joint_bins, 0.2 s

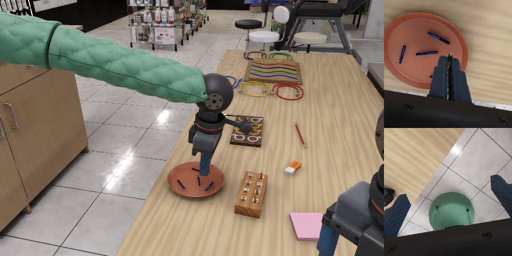R joints 89 38 -82 97 90 -98 59, 820 -144 207, 0 0 -100, 0 -100 0, 110. L joints 102 37 -119 77 103 -76 164, 927 304 73, -5 7 -100, -79 -61 0, 4. Torso joints 627. Camera 530 -210 547, 50 72 -48, 81 -58 -2

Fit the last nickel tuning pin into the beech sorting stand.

128 128 128 128 128 128 128 255 125 136 139 132 130 147 121 0 128
